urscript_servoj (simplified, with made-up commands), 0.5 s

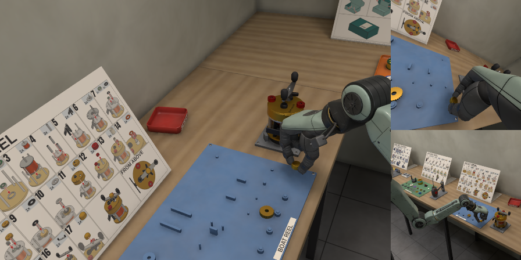R joints 3 15 98 5 -75 -6, 676 4 39, 2 1 -100, 100 6 2, 7, tips 19 37 148, 21 73 150, 8 54 76, -14 51 67. Torso joints 623. Base. Camera 185 474 635, 73 -33 -60, -47 -88 -8
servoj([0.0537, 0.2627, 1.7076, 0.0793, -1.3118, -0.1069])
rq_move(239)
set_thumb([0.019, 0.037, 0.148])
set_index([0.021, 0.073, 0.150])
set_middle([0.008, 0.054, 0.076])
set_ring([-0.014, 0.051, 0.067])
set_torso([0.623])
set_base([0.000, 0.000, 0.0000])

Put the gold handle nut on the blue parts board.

servoj([0.0516, 0.2475, 1.6648, 0.0740, -1.2510, -0.1023])
rq_move(255)
set_thumb([0.020, 0.045, 0.147])
set_index([0.022, 0.066, 0.148])
set_base([0.000, 0.000, 0.0002])
